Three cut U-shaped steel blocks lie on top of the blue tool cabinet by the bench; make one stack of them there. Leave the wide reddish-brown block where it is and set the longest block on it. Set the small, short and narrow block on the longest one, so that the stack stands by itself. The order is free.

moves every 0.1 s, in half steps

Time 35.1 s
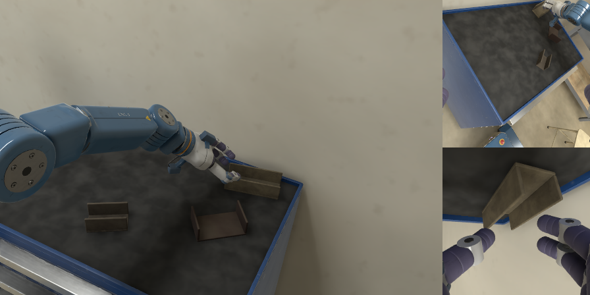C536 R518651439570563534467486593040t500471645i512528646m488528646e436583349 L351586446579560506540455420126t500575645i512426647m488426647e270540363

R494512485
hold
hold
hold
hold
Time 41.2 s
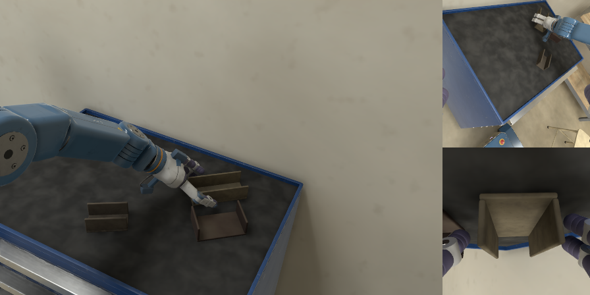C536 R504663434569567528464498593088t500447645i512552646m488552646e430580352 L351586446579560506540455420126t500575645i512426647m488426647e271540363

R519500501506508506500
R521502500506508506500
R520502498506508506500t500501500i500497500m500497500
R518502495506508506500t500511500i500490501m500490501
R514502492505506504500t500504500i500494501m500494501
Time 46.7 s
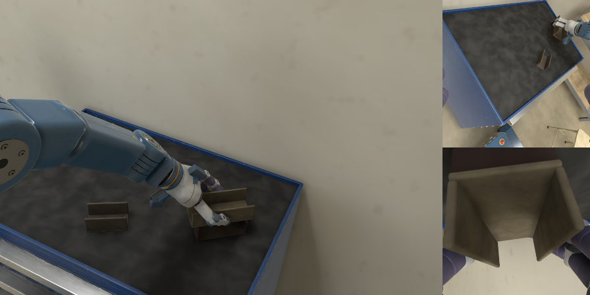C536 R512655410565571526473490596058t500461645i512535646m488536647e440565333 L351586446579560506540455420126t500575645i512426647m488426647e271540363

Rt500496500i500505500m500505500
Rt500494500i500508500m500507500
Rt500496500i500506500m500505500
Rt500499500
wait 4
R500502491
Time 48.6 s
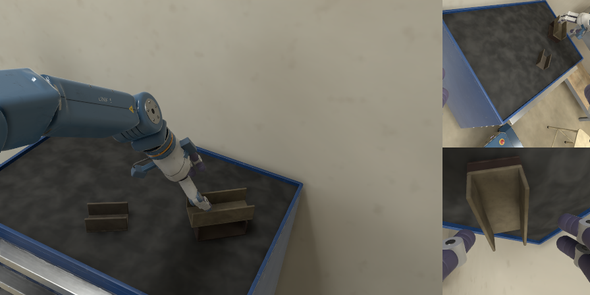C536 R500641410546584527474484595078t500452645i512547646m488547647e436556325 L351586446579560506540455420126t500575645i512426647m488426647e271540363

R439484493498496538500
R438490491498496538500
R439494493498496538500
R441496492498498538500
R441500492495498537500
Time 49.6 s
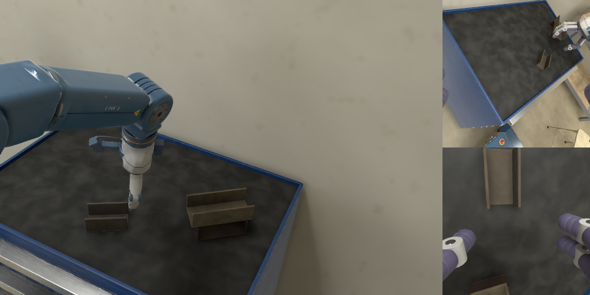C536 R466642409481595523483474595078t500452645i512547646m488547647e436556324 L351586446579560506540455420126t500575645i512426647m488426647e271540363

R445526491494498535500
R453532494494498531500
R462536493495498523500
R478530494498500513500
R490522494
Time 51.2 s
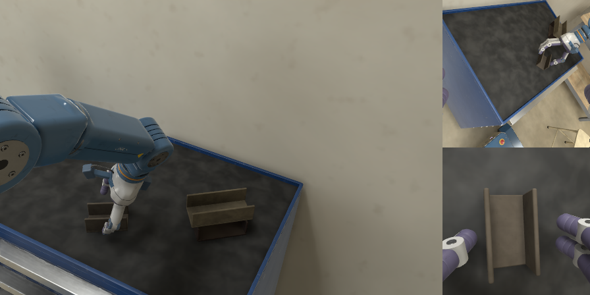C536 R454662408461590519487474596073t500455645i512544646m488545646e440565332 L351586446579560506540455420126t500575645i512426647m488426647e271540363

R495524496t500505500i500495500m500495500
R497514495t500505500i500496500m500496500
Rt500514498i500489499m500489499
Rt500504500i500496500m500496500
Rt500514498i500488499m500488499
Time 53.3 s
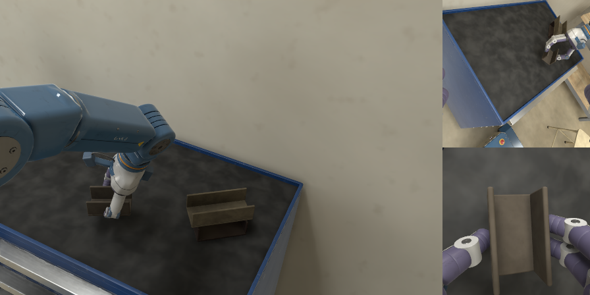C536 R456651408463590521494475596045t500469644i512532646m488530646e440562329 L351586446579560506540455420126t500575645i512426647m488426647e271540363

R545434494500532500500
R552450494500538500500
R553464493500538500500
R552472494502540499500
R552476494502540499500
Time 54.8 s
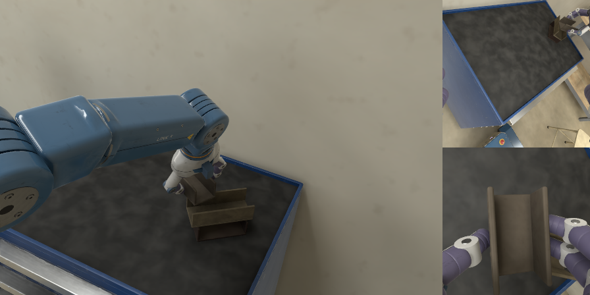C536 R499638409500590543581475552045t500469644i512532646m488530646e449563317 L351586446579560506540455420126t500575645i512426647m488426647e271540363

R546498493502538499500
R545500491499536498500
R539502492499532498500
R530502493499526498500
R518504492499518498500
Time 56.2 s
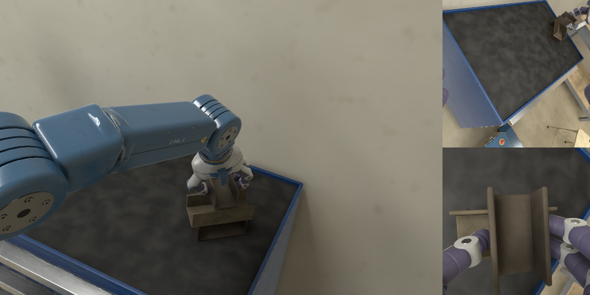C536 R512640410514590541593474525045t500469644i512532646m488530646e451567321 L351586446579560506540455420126t500575645i512426647m488426647e271540363

hold
hold
hold
R500500488
R502506487499500503500
R500508488
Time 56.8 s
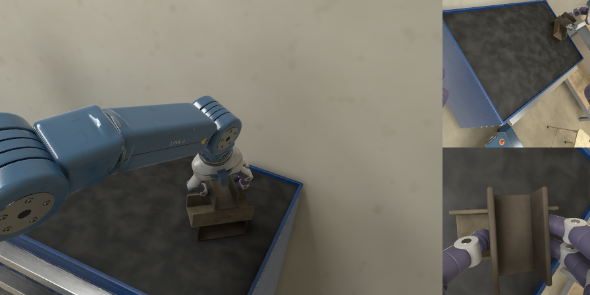C536 R512641410513590541594475525045t500469644i512532646m488530646e451568321 L351586446579560506540455420126t500575645i512426647m488426647e271540363

R499508489501502502500
R499508489
R499508489
R497504490
R497502490t500525492i500479495m500482496
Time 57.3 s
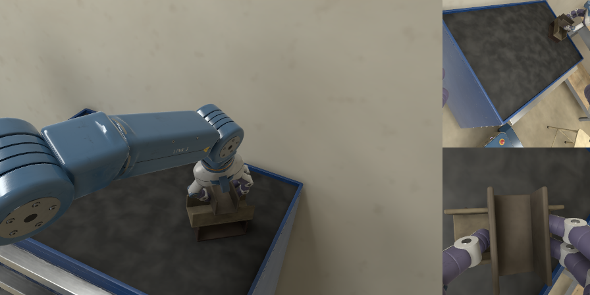C536 R513645410512590542594476525045t500469644i512532646m488530646e452569321 L351586446579560506540455420126t500575645i512426647m488426647e271540363

Rt500509498i500493499m500494499
Rt500499500i500501500m500501500
Rt500497500i500503500m500503500
R499500489t500495500i500504500m500504500
Rt500494500i500505500m500506500
Rt500495501i500503500
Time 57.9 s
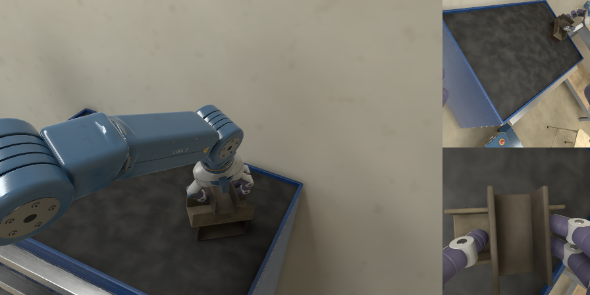C536 R512645410512590542594476525055t500464645i512537646m488535646e452570321 L351586446579560506540455420126t500575645i512426647m488426647e271540363

hold
hold
hold
R497488490t500488500i500512500m500512500
R497474490t500486500i500514500m500514500
R497454486i500512500m500512500
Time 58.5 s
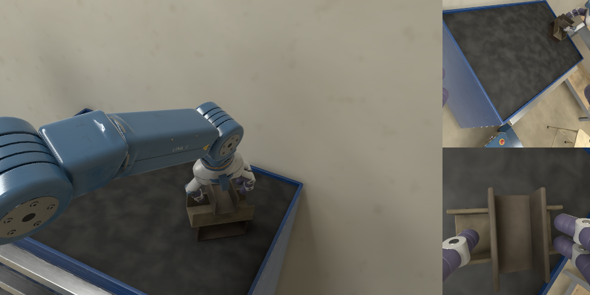C536 R512643410512590542594476525077t500452646i512546647m488546646e452569321 L351586446579560506540455420126t500575645i512426647m488426647e271540363

R494440481m500506500
R488432470
R483432457
R480436447
R476440440498500501500
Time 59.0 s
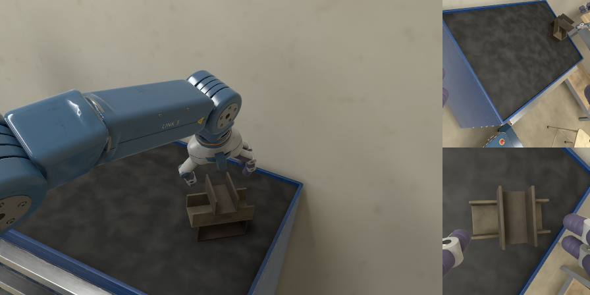C536 R509626403512590542594476525088t500447645i512552646m488552646e449560311 L351586446579560506540455420126t500575645i512426647m488426647e271540363

R475444438
R476452440
R484468454
R490482469
R495492482
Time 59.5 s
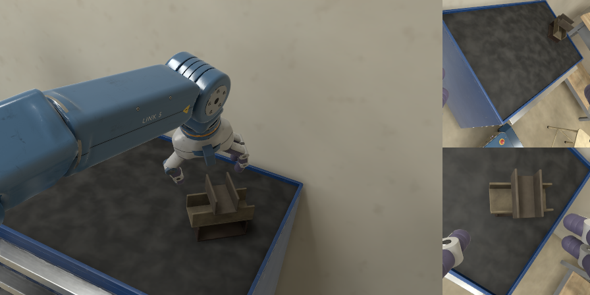C536 R504615392512590542594476525088t500447645i512552646m488552646e448554297 L351586445579560506540455420126t500575645i512426647m488426647e271540363

hold
hold
hold
hold
hold
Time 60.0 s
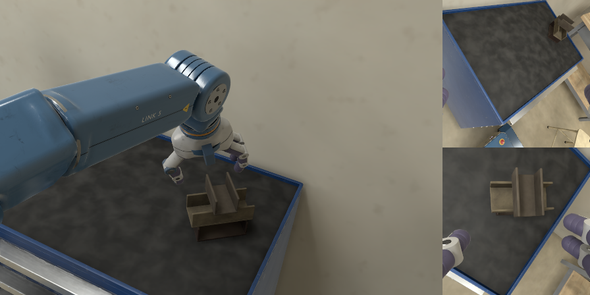C536 R504615391512590541594476525088t500447645i512552646m488552646e447554297 L351586446579560506540455420126t500575645i512426647m488426647e271540363

hold
R498500492
hold
hold
hold
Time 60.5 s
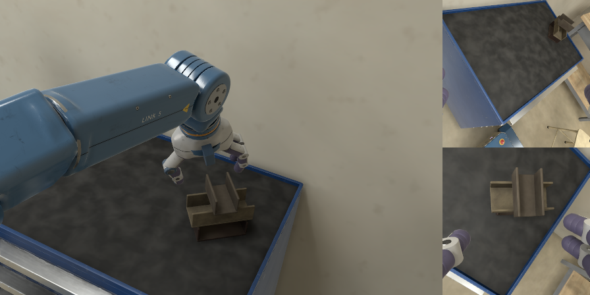C536 R504615391512590541594476525088t500447645i512552646m488552646e447554297 L351586446579560506540455420126t500575645i512426647m488426647e271540363

hold
hold
hold
hold
hold
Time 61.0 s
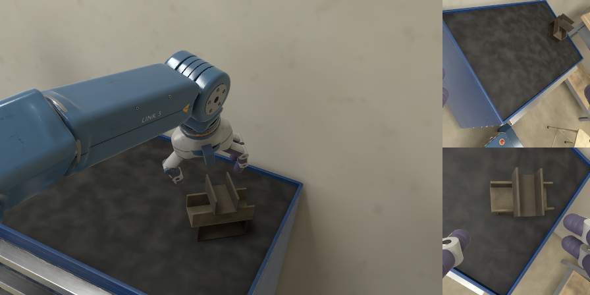C536 R504615391512590541594476525088t500447645i512552646m488552646e447554297 L351586446579560506540455420126t500575645i512426647m488426647e271540363

done
